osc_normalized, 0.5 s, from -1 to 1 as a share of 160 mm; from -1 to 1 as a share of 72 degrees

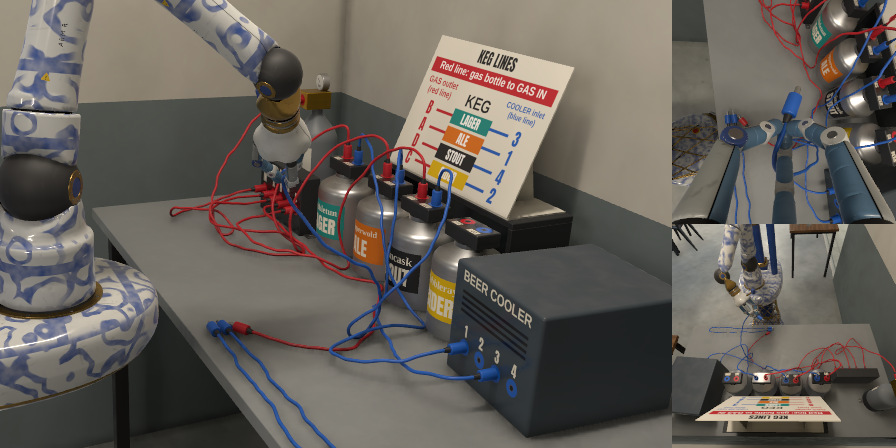R 468 76 1059, 32 52 -79, 84 -55 -3, 0, tips 0 -10 146, 8 6 145, -3 3 146. Base. Camera -122 -1206 1478, 45 83 -33, 89 -46 6

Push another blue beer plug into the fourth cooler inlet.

[0.040, -0.641, -0.189, 0.006, -0.005, -0.256, 1.00, 0.000, 0.000, 0.000, 0.000, 0.000, 0.000, 0.007, -0.003, -0.003, 0.000, 0.000, 0.000]
